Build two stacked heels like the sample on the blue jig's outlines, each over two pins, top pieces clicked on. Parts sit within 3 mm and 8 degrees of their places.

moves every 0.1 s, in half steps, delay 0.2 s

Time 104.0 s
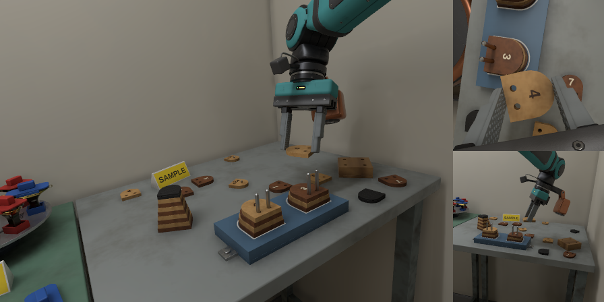C516 R530541373475593474429500570052

R495508446498536501500
hold
R499506487500508500500
hold
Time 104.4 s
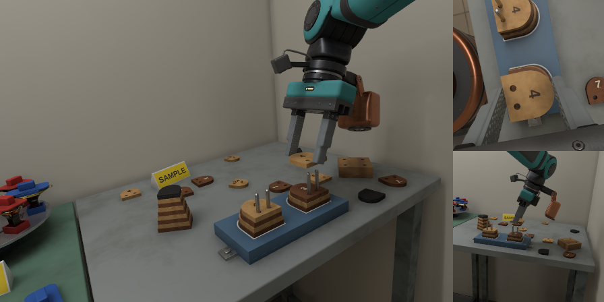C516 R529542363468593481449500586052

hold
R501496497
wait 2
R501504497
R501510497
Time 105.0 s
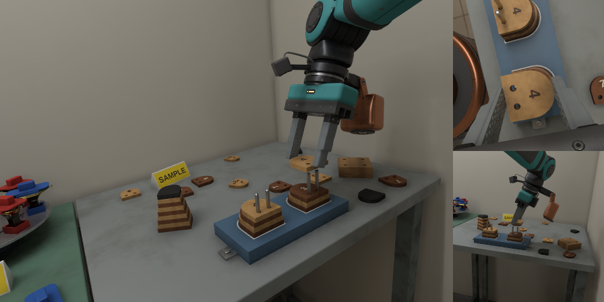C516 R529542363468593481450500586052

R501514497
R501514497
R501514497
R501518497
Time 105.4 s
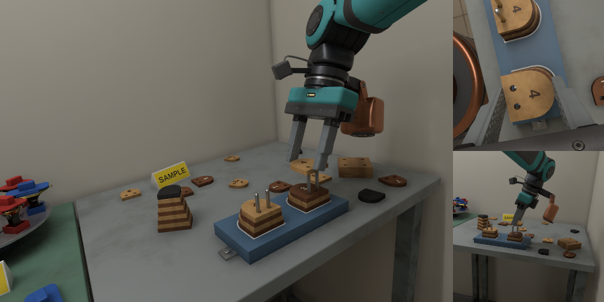C516 R529544363468593481449500586052

R501524497500498500500
R501530497
R500534500500496500500
R500534500
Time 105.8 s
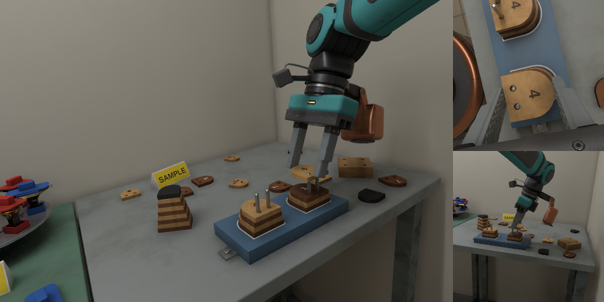C516 R529548362468593481449500586052

R500530500
R501524497
hold
hold
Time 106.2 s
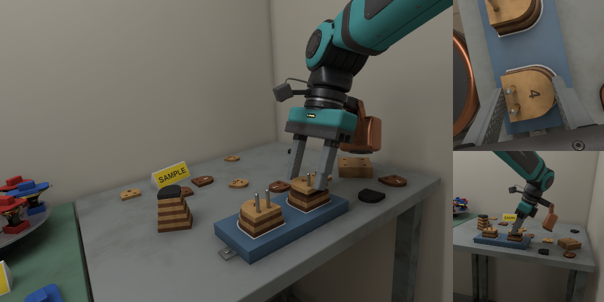C516 R529554363469593481448500585052

hold
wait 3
R500500500
hold
hold
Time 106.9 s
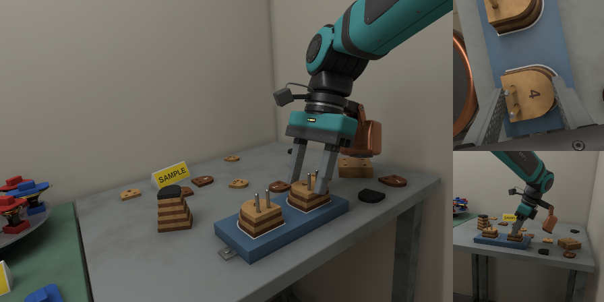C516 R529554362469593481448500585052

R499500498
hold
R499500498500500500510
hold
hold
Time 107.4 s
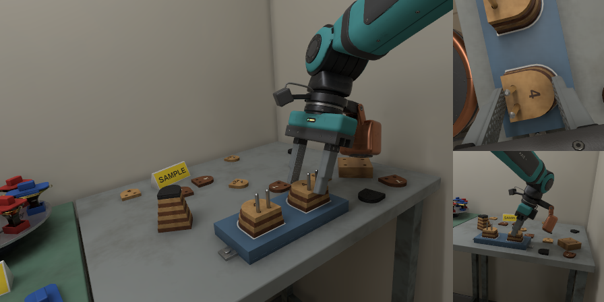C516 R529554363469593481448500585052

hold
R499482498
R497454499
R483420507502492499500
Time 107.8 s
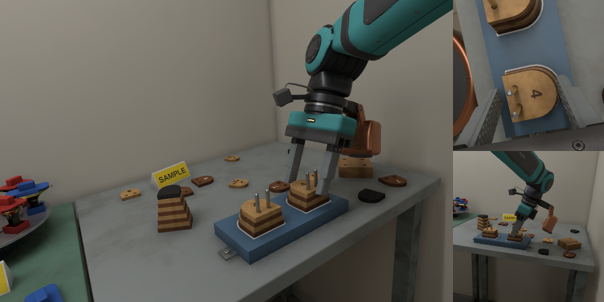C516 R529554363469593480448500585062

R461396517504480495500
R432408534507462492500
R407448547509444488500
R390494557514430488500
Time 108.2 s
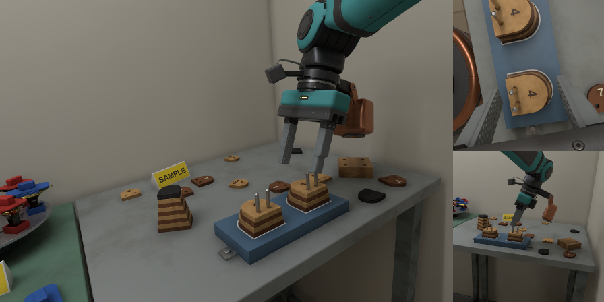C516 R524541365472594480441500581062

R383526561515420487500
R384542563519414489500
R387546561520410491500
R388546563522410494500
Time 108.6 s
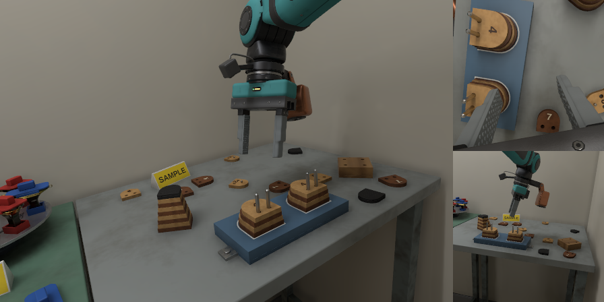C516 R504543376490597480410500545062

R387546564523410496500
R385546565524414498500
R383548566523418501500
R388548563521426504500
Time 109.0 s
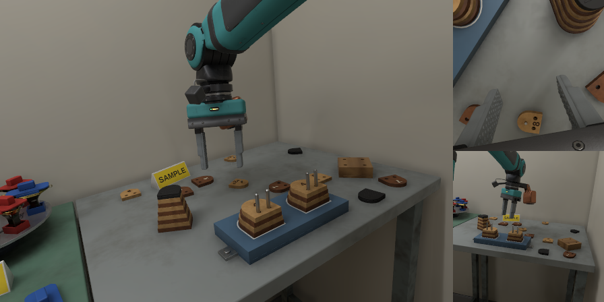C516 R488549385500599488400500502062

R398546555516438505500
R419542543512454505500
R444536531509472504500
R469528518505486504500
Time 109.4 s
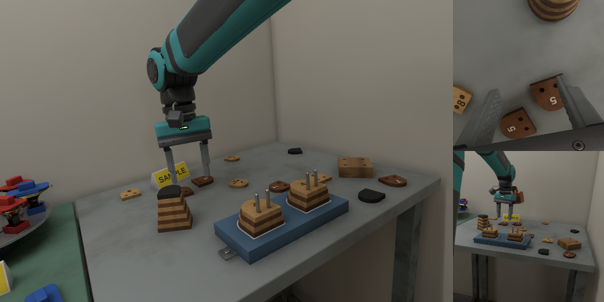C516 R471557394501600498406501466062

hold
R497506502501498502500
hold
hold
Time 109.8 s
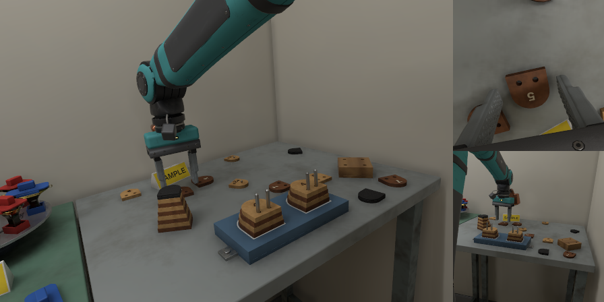C516 R467561396500600500408500460062

hold
hold
hold
R503496498
R503494498
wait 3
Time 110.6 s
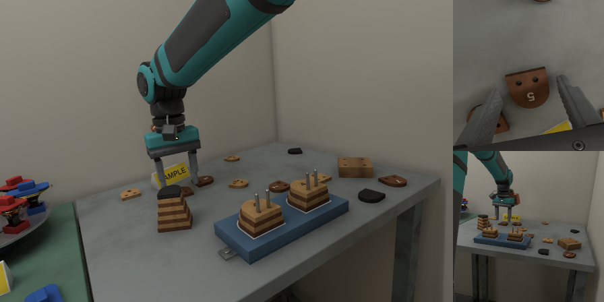C516 R467561396500600500409500460062

hold
R502514499
R503530498
R503536498
R503526498
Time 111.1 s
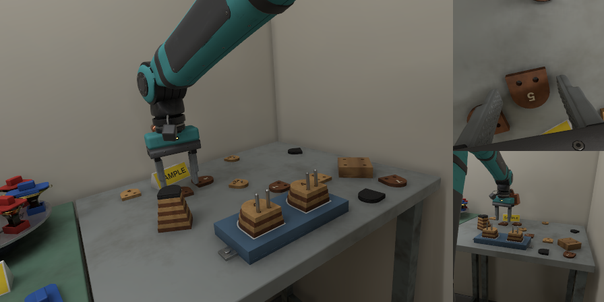C516 R467563396500600500409500460062

hold
R502502499500500500474
hold
hold
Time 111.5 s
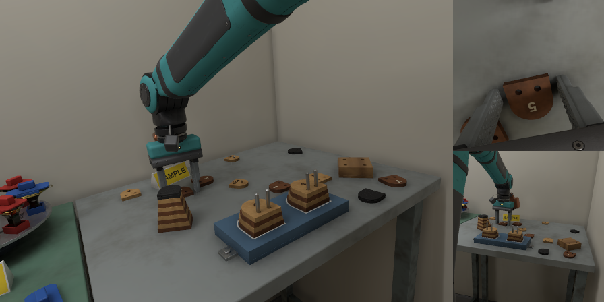C516 R467566396500600500409500460061

hold
R503492496
R509470491
R518442479
R541422450501498502500
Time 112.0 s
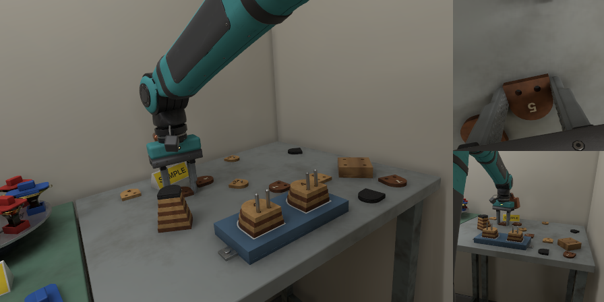C516 R467566396500600500409500460047

R567416419501496502500
R588426391500492500500
R599438378500490500500
R602450372499490498500
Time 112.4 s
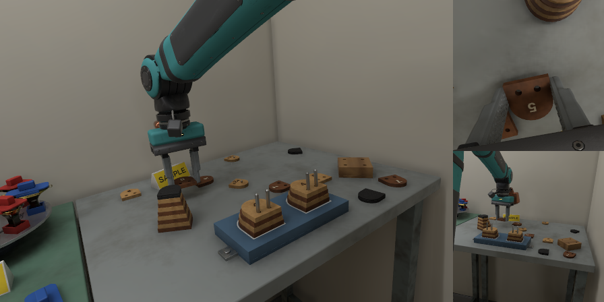C516 R476554386499600500409500458047

R604456371499490498500
R604458371499490498500
R603458373500490500500
R594464385500492500500
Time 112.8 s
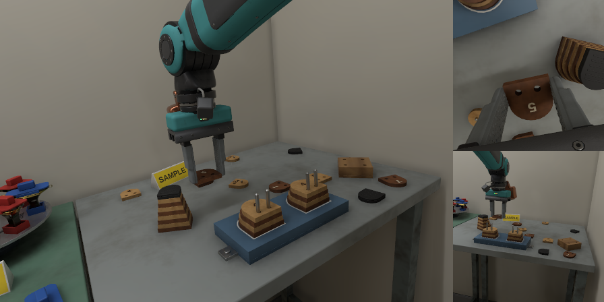C516 R492547366500600500412500453047

R582472401500494500500
R560490427
R539502451497496499500
R522506474
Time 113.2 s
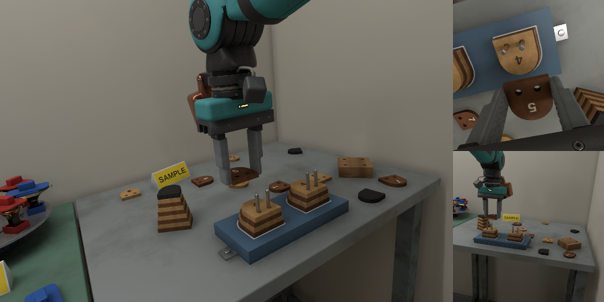C516 R504542351500600501414500450047

R509504488
R504500495500500500500
hold
hold
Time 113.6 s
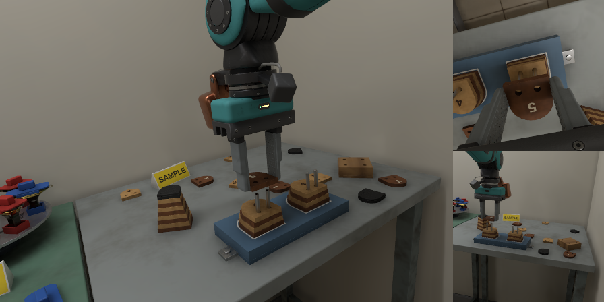C516 R508543346500600500414500448047

R501504497
R502510499
R502512499
R502512499
R502514499
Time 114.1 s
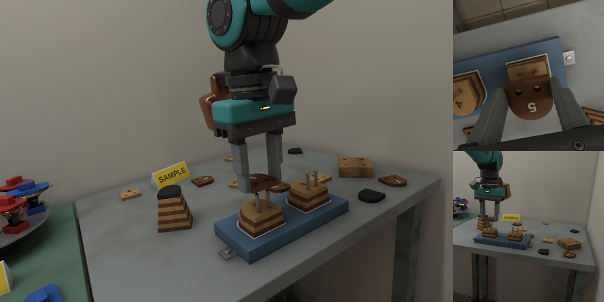C516 R508544346500600500414500449047

R501518497
R500528500500498500500
R500536500
R500536500
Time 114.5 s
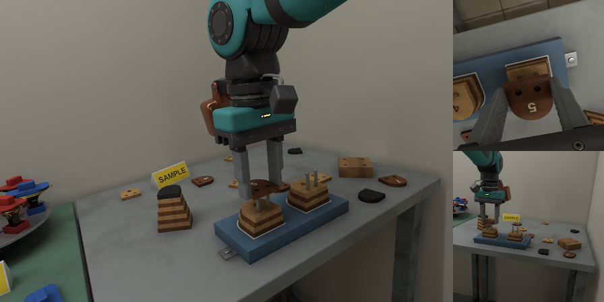C516 R508547346500600500414500449047

R501528497
hold
hold
hold
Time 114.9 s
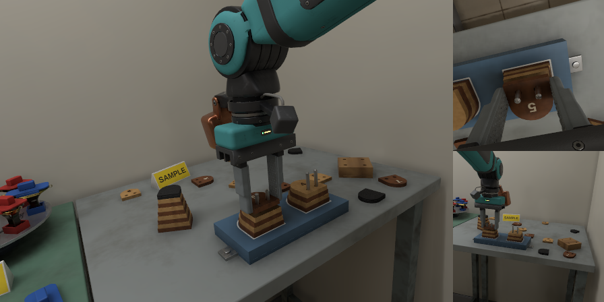C516 R508553346500600500415500448047

hold
R502498499500500500515
hold
hold
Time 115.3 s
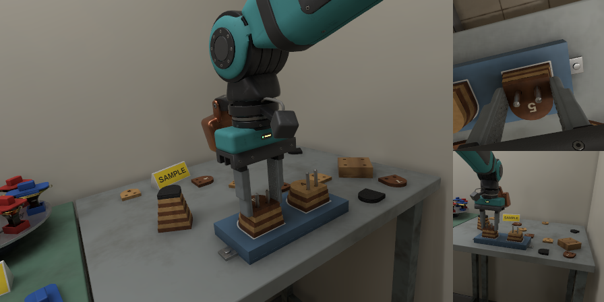C516 R508553346500600500415500448057

hold
R500482500
R498456505500504500500
R486438528500516500500
R470434565500536500500
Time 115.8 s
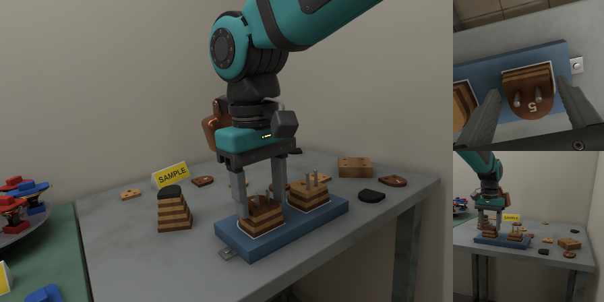C516 R508552347500600500415500448062

R454456597500558500500
R444484616500574500500
R442508622500586500500
R443520619502590499500
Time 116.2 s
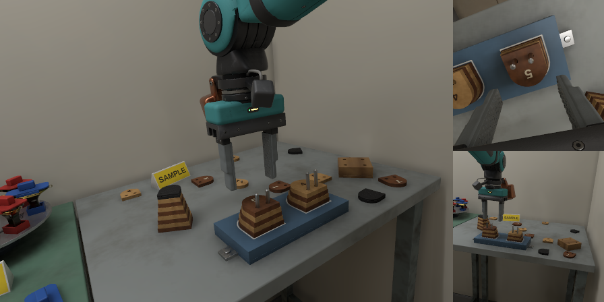C516 R503543357500600500406500466062

R444524616502594499500
R445524614503594501500
R447524614501596502500
R447526614501594502500
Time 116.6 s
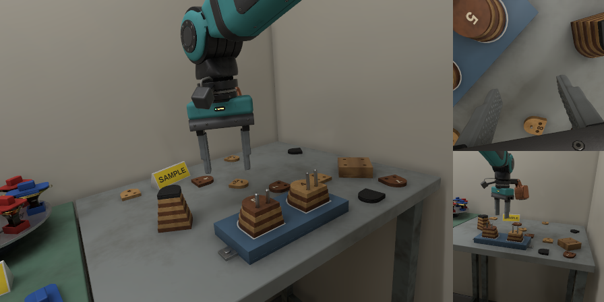C516 R493546376500600500401500516062

R447528617500592500500
R445530618500588500500
R447534610502576499500
R454540597502562499500
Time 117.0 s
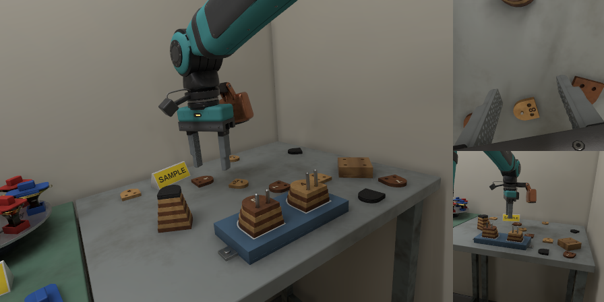C516 R483551397500600500426500567062

R466542574503544501500
R479542548501526502500
R490532524
R496518509
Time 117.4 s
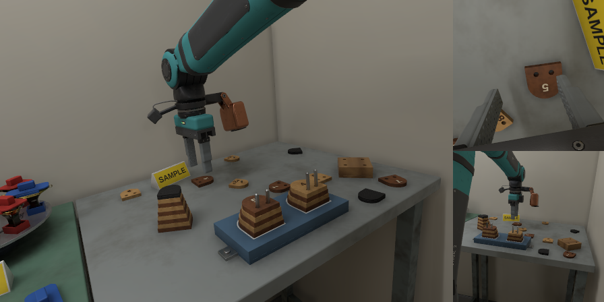C516 R477557410500600500448500585062

R499506503500502500500
R502500499
hold
hold
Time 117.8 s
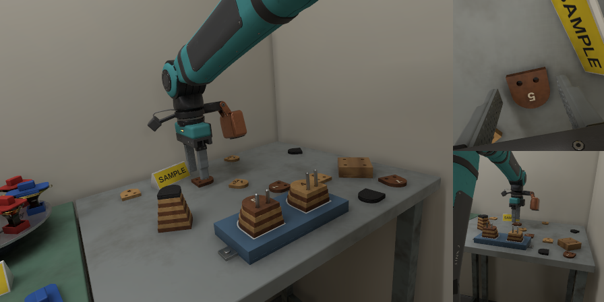C516 R476561412500600500451500587062

R503514496
R503530496
R502534499
R502524499
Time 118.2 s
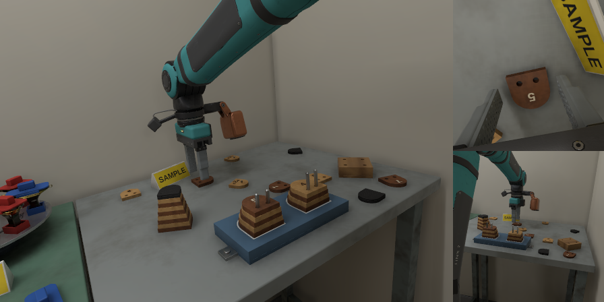C516 R476563412500600500451500587062

R502512499
R503502498500500500474
hold
hold
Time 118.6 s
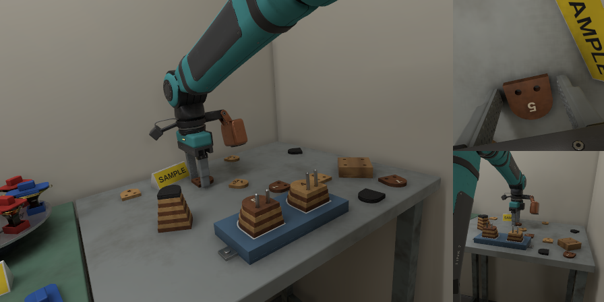C516 R476567412500600500451500587056

hold
R501492497
R504470495501498502500
R511440487501492502500
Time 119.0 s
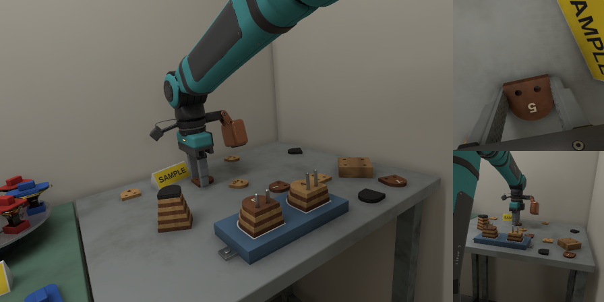C516 R476567412500600500451500587047

R536416466501478502500
R562406442500460500500
R586420420500440500500
R597440411502424499500
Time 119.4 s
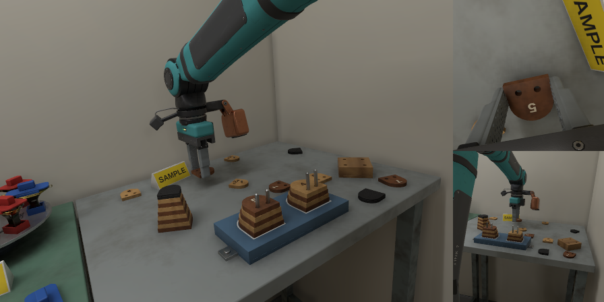C516 R480556408500600500443500582047

R601460406502414499500
R601470406499410498500
R599474407499406498500
R598476408499404498500
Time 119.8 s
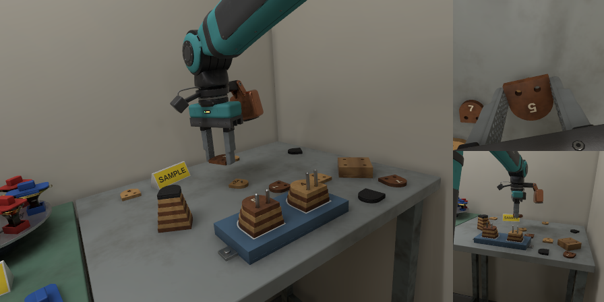C516 R496548394500600501413499549047

R598476408500404500500
R598474408500406500500
R599474407500408500500
R599476407500414500500
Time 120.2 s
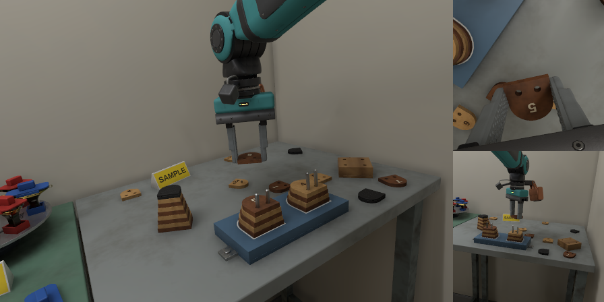C516 R511545380500600500400500499047

R592480414500426500500
R581486424500440500500
R560498443500458500500
R542508460499474498500
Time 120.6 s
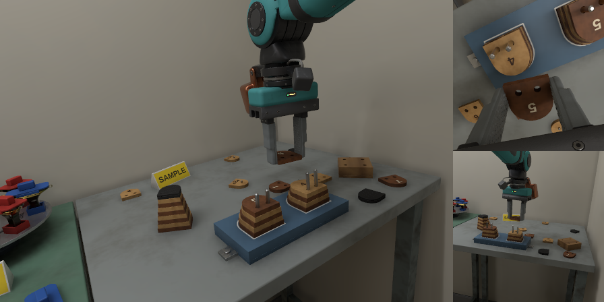C516 R527542365499600500411500454047

R522510478499486498500
hold
hold
hold
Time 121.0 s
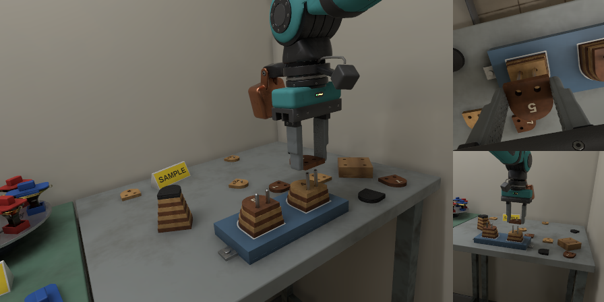C516 R531543361500600500416500446047

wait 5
R499504498
R499510498
R501514497
R502514499
R503516496500502500500
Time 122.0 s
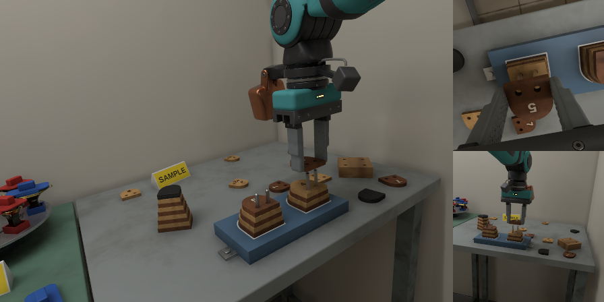C516 R531544361500600500416500446047

R503518496
R502528495500504500500
R503536496
R503536496
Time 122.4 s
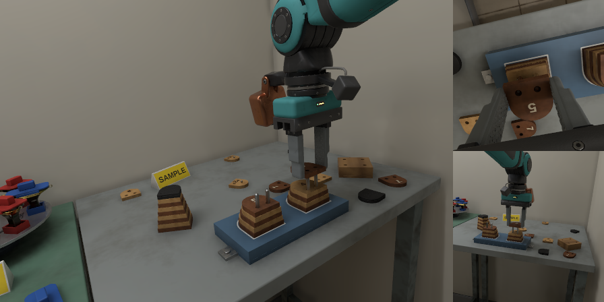C516 R531548361500600500415500447047

R503528496
hold
hold
hold
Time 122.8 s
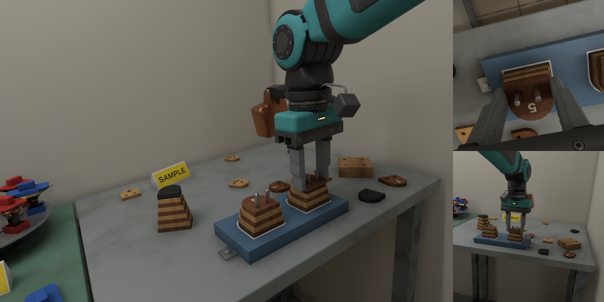C516 R531553361500600500415500448047

hold
R502500499500500500513
hold
hold
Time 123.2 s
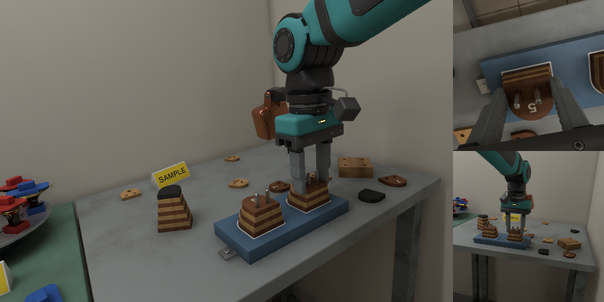C516 R531553361500600500415500448055

hold
R499492498
R499472503
R498452513
R493456550
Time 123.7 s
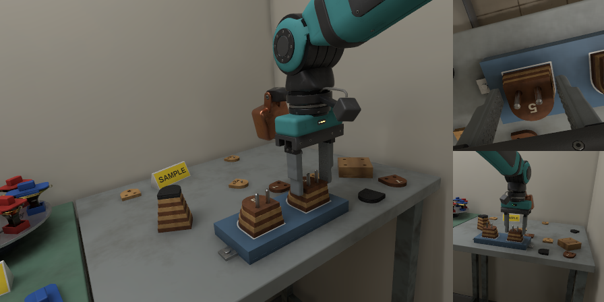C516 R531553361500600500415500448060

R493476589501502502500
R504510622
R522532632500502500492
R549544624
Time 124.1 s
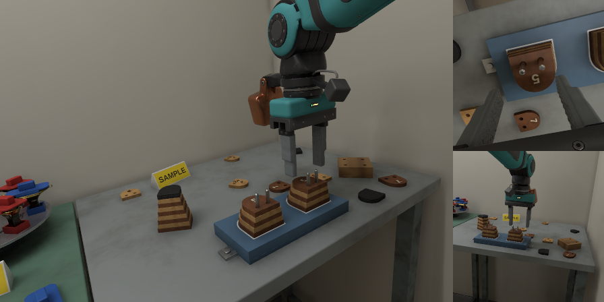C516 R531549375500600500414500448060

R570546608502502499500
R580544586
R576540563
R557534539
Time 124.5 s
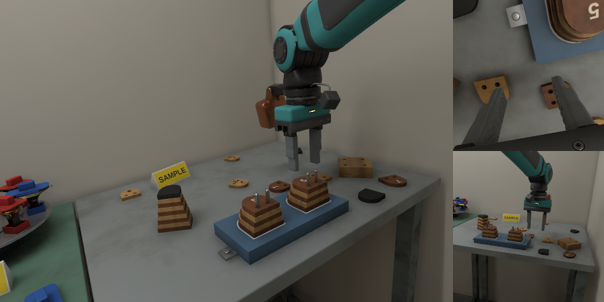C516 R541556392500600500414500449052

R535530522
R518520508
hold
hold
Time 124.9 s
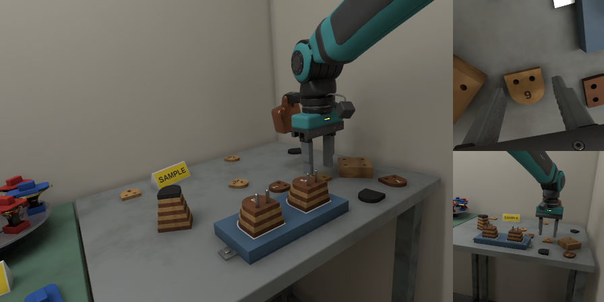C516 R547561396500600500414500449052

hold
hold
R500516500
R500530500
R500534500
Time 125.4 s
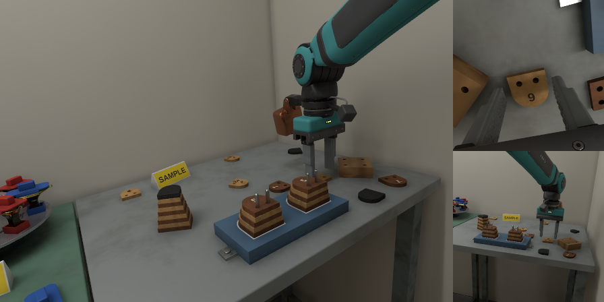C516 R547562396500600501414500449052

R502524499
R502512499
R501504497500500500481
hold
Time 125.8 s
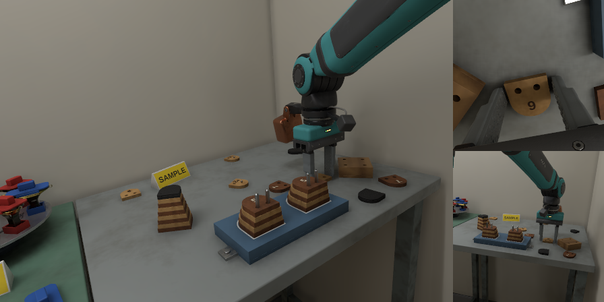C516 R547566396500600500414500449052

hold
hold
R501494497
R497468495
R489436485
